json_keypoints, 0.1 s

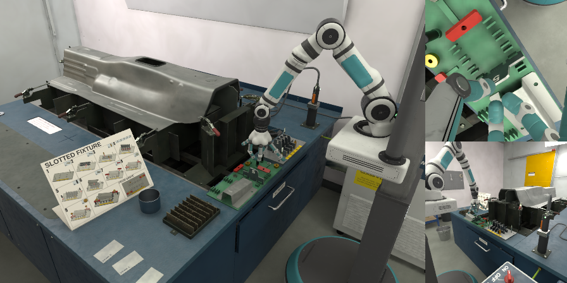R 482 181 142, 0 0 -100, 0 100 0, 14, tips 0 -15 146, 112 -36 130, 9 12 146, -8 12 147, -113 -37 129. Base. Camera -166 1357 996, 54 -68 -50, -78 -62 0
{"arm": {"points": [481.5, 180.7, 261.5, 481.9, 164.2, 141.5, 481.8, 197.7, 141.6], "thumb": [0.0, -15.1, 146.4], "index": [112.0, -36.3, 130.1], "middle": [8.9, 11.8, 146.2], "ring": [-8.5, 11.6, 146.7], "little": [-113.1, -37.0, 128.8]}, "base": [0.0, 0.0, 0.000]}

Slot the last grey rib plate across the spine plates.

{"arm": {"points": [487.8, 191.0, 237.5, 488.1, 174.4, 117.5, 488.0, 207.9, 117.6], "thumb": [0.0, -15.3, 146.5], "index": [113.1, -36.7, 128.9], "middle": [8.3, 12.6, 146.2], "ring": [-8.7, 11.9, 146.9], "little": [-113.0, -37.1, 128.9]}, "base": [-0.1, 0.0, 0.000]}
